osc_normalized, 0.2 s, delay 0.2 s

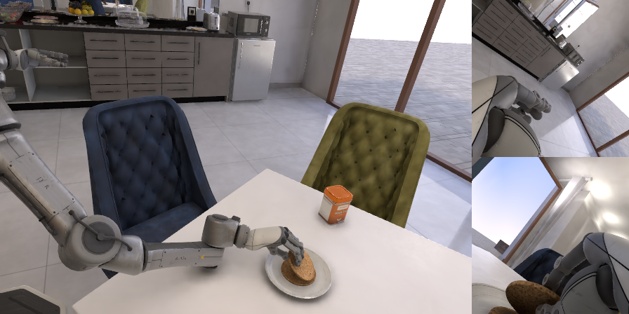R 382 -924 799, 13 -75 -65, 11 -64 76, 3, tips 17 41 133, 24 61 135, 6 60 134, -12 58 130. L 579 59 1143, 65 -75 -16, -74 -66 10, 104, tips 9 10 133, 25 -112 135, 6 -113 135, -11 -113 131. Camera -301 -941 1454, 83 27 -48, 36 -93 10

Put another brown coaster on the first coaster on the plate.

[0.000, -0.006, -0.037, 0.093, 0.010, 0.001, 0.86, -0.002, -0.013, -0.001, 0.001, 0.015, 0.001, 0.000, 0.013, 0.001, 0.000, 0.016, 0.000, 0.000, 0.000, 0.000, 0.000, 0.000, 0.000, -1.00, 0.000, 0.000, 0.000, 0.000, 0.000, 0.000, 0.000, 0.000, 0.000, 0.000, 0.000, 0.000]
